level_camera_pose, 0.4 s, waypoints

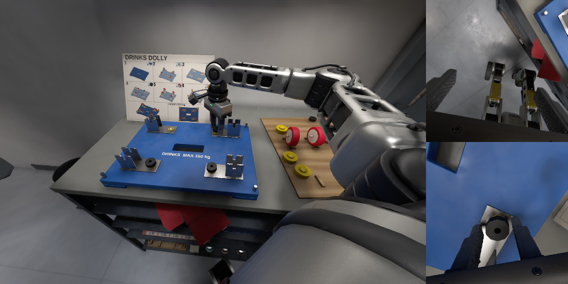R 15 334 456, 0 100 -1, -54 1 84, 41. L -327 147 80, 0 100 0, 83 0 56, 110. Base. Head -34 42. Camera 1256, 0 67 74, 100 0 0
R504584364500600499446501584041 L418537270500600500583500556110 B500500500 E500500

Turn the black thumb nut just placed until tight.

R504583364500600499400500509041
